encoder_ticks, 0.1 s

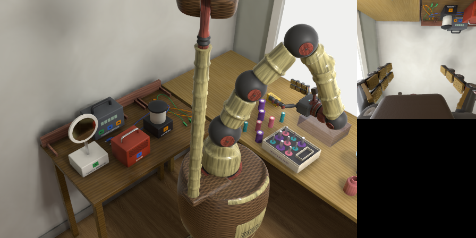R joints 121 19 9 125 57 101 18, 79 -359 1197, 100 6 -7, -7 100 -7, 132. Torso joints 250. Base. Camera -783 827 2221, 61 -45 -65, -58 -81 2
3427,2269,2149,3475,2692,3197,2250,132,250,0,0,2048

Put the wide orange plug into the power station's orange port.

3427,2268,2149,3476,2693,3196,2250,132,226,0,0,2048
